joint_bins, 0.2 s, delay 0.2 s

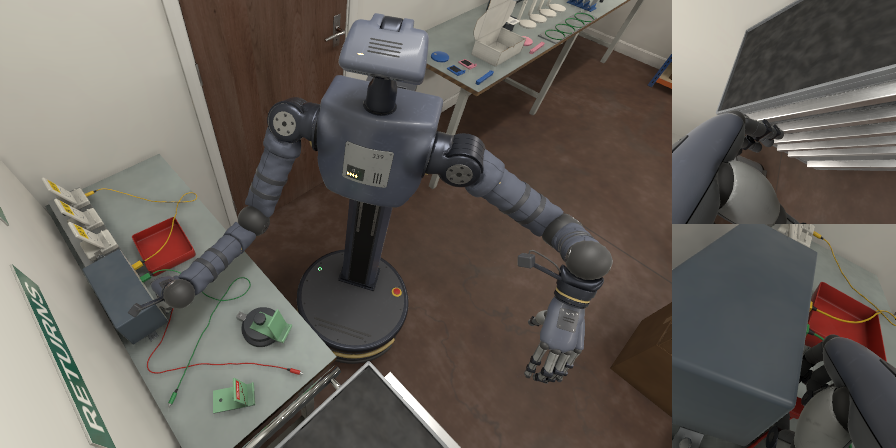R joints 25 13 6 75 -33 -106 110, 507 -480 41, 16 -17 -97, -60 -80 4, 6, tips 17 32 107, 18 60 109, 7 46 63, -10 43 56, -22 42 51. L joints 1 64 31 119 68 -93 14, 432 458 322, 0 0 -100, -100 0 0, 96, tips 15 12 123, 21 -106 124, 4 -106 125, -13 -107 122, -28 -104 102. Torso joints 758. Base. Camera 839 125 1107, -59 -16 -79, -31 95 4

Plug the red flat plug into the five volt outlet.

124 127 129 136 129 126 127 0 128 128 128 128 128 128 128 128 128 128 128 128 128 128 128 127 127 129 128 128 128 127 255 128 128 128 128 128 128 128 128 128 128 128 128 128 128 128 128 128 128 128
